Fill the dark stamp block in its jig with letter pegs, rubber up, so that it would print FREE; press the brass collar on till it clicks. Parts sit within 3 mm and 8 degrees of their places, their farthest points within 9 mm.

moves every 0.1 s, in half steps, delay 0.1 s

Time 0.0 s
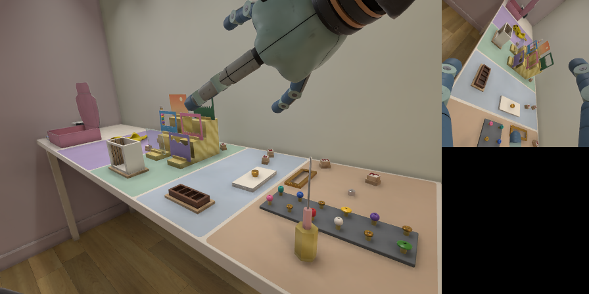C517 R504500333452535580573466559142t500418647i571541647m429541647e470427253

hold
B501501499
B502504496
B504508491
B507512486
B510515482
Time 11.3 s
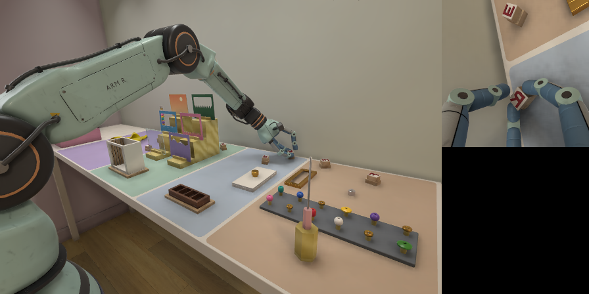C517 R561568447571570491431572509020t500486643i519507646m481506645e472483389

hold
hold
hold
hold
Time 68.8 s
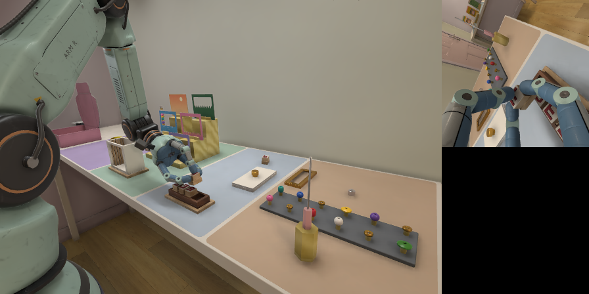C517 R477558382569539439471592526015t500490642i517505645m482505645e438453384

hold
R500500500
hold
R501500494
R500500487
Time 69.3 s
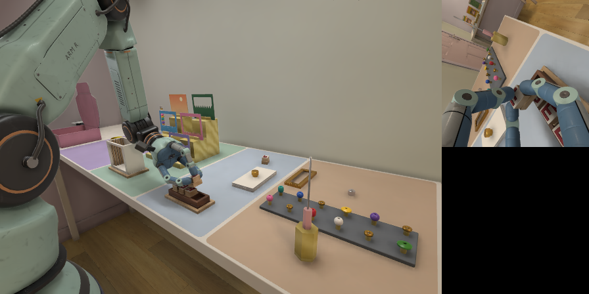C517 R477558381569540439471592526015t500490642i517505645m482505645e438453384

R502502479501502502500
R504504475
R503506480
R500508490
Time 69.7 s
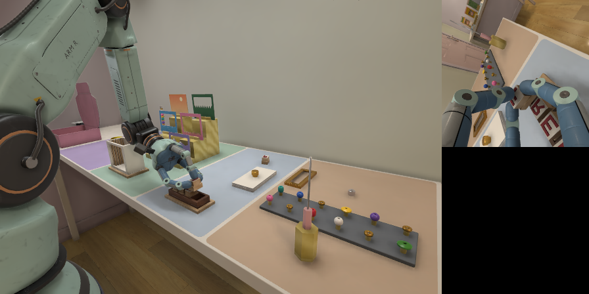C517 R478559377568540439470592527015t500490642i517505645m482505645e439452383

R499512496
R502514499
R503514500
R503510500
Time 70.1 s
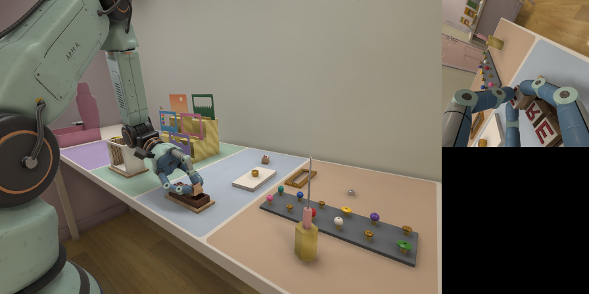C517 R478562376568540439470592527015t500490642i517505645m482505645e439454385

R503506500
R504506502
hold
R501504502
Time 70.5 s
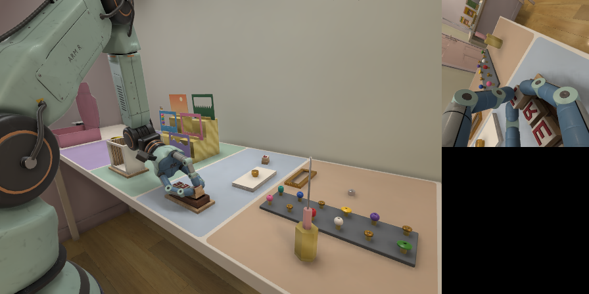C517 R479563376568540439470592527015t500490642i517505645m482505645e440455386

hold
R500504500
R499504498504500505500
R500504497509500508500i488499495
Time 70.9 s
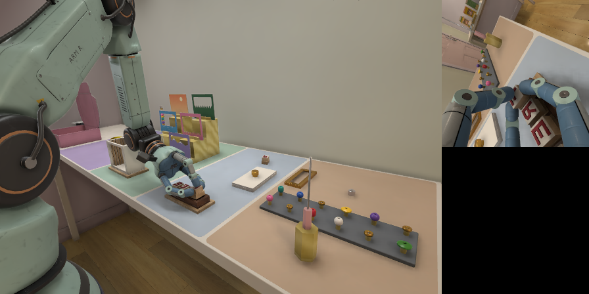C517 R479564377567542439469591528015t500489642i517504645m482504645e440455385

R503506498511500512500m512500496
R505506496512500513500
R503506498511500512500m512499495
R502506499
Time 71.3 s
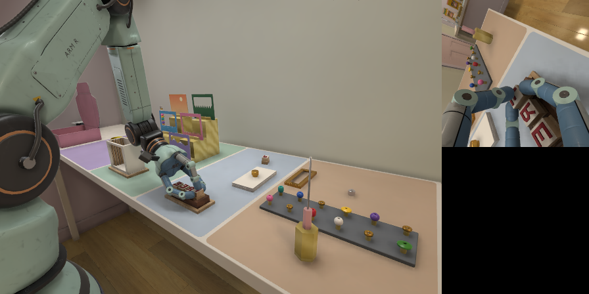C517 R479565376563552443461585535015t500490642i517504645m482505645e441450380

R500504500502500503500
hold
hold
hold
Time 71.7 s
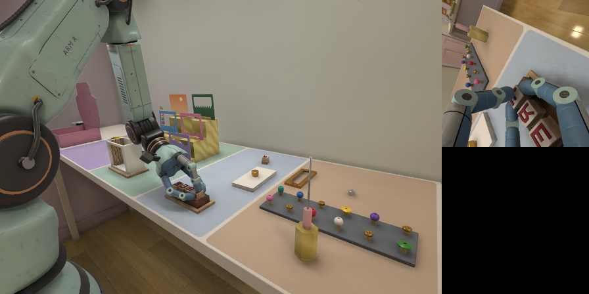C517 R479566376563554444460584536015t500490642i517504645m482505645e441450380

R500498500i494500498m506499498
R500494500i499500500m501500500
R500492500t500498500i502501500m498501500
R500490500t500495500i503502500m497502500
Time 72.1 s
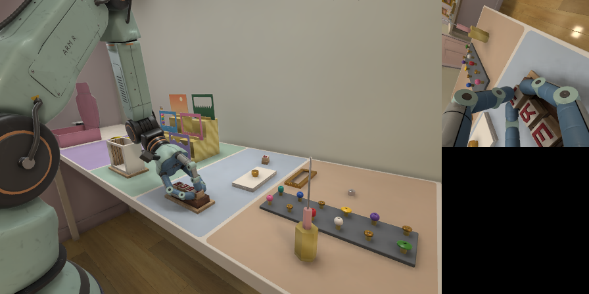C517 R479565376563554444460584536017t500490642i519505645m481505645e441449379

Rt500491502i505505500m495505500
Rt500489503i505507501m495507501
Rt500490503i502506501m498506501
Rt500493502
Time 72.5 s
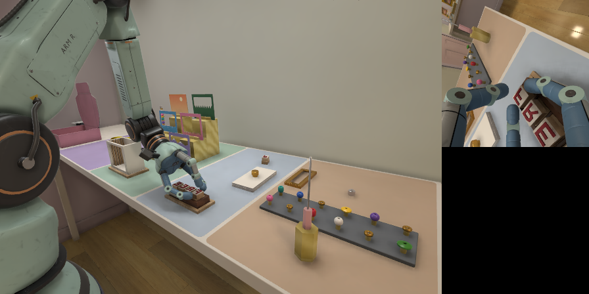C517 R479564376563554444460584536033t500478645i523511646m477511646e441449379

R500498500t500492502i503504501m497504501
R500486500
R503470500502500499500
R514448502509500498500
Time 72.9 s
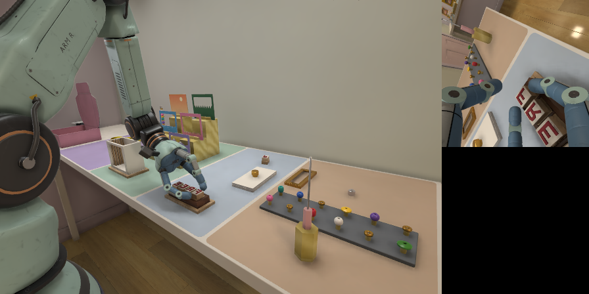C517 R480561376563554444460584537043t500471647i525514647m474514647e440447376

R529430506522502496500
R566436511543504488500
R602454519558510477500
R618470521557522472500
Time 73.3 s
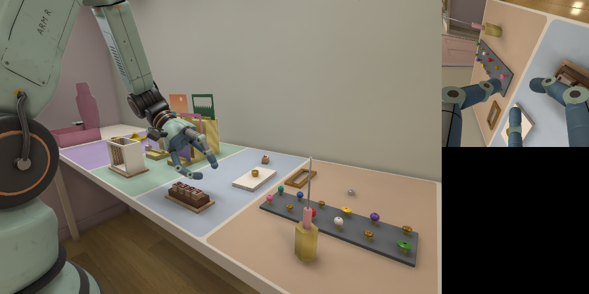C517 R493548379566563458469573561044t500471647i526515647m474515647e441436358

R627482522554536472500
R625494524552548483500
R622504523554554495500
R608514524554558509500
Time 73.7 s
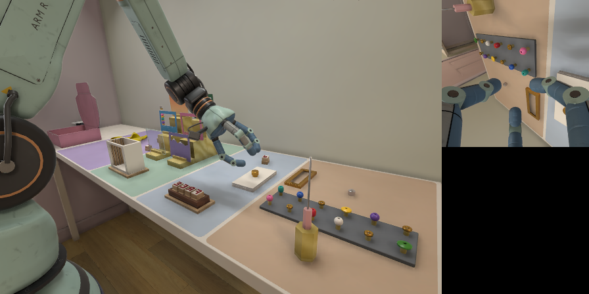C517 R517546384562569463499549587044t500471647i526515647m474515647e446437357

R595518526557558522500
R583520528556554531500
R574522529554552532500
R570528530551552534500
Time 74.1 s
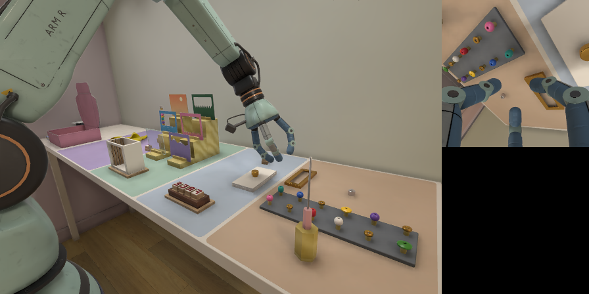C517 R538551391528593477538511592044t500471647i526515647m474515647e463445359

R564536529546550535500
R551548522536542528500
R536554515524532522500
R520548507512518513500
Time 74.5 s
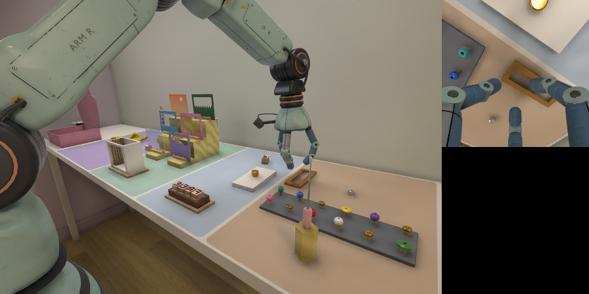C517 R548560396504600496563500577044t500471647i526515647m474515647e476455359

R507532502505506504500
R500516500
R497506500500500500500
hold
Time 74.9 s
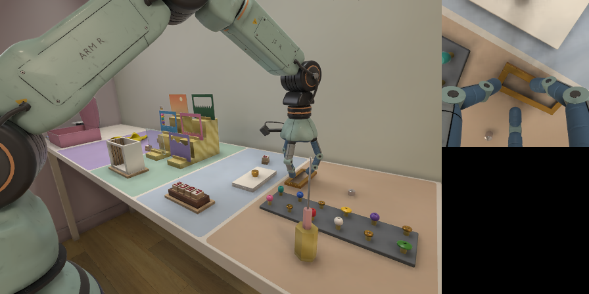C517 R549565397500600500567500574044t500471647i526515647m474515647e482461360

hold
R500504500t500494500i505503500m495503500
R501510502t500485500i512507500m488507500
R501516502500498500500
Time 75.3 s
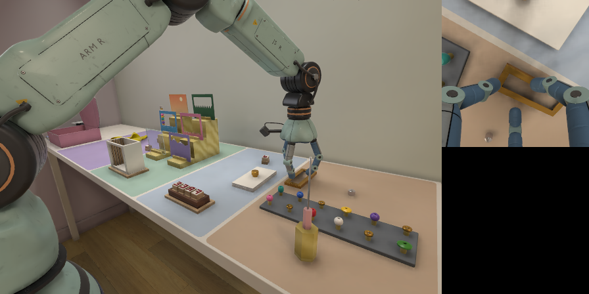C517 R549567397500600500567500574053t500465647i530517647m470517647e482461360

R501520502t500491500
R501518502500498500500
R501514502
R500510500
